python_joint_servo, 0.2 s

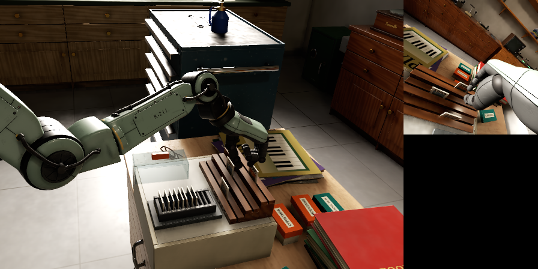R joints -33 27 76 -23 -68 35, 689 323 239, 7 0 -100, 100 0 7, 2, tips 19 40 148, 22 72 150, 8 52 86, -13 49 79. Torso joints 672. Base. Camera 416 -412 771, 18 84 -51, 98 -16 7
arm.servo_j([-0.575, 0.471, 1.319, -0.402, -1.187, 0.614])
arm.gripper.move(0.002)
arm.move_thumb(0.019, 0.040, 0.148)
arm.move_index(0.022, 0.072, 0.150)
arm.move_middle(0.008, 0.052, 0.086)
arm.move_ring(-0.013, 0.049, 0.079)
torso.move(0.672)
base.move(0.000, 0.000, 0.000)

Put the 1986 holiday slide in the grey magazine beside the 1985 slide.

arm.servo_j([-0.561, 0.543, 1.204, -0.405, -1.132, 0.624])
arm.gripper.move(0.003)
arm.move_index(0.022, 0.073, 0.150)
arm.move_middle(0.008, 0.052, 0.089)
arm.move_ring(-0.013, 0.049, 0.080)
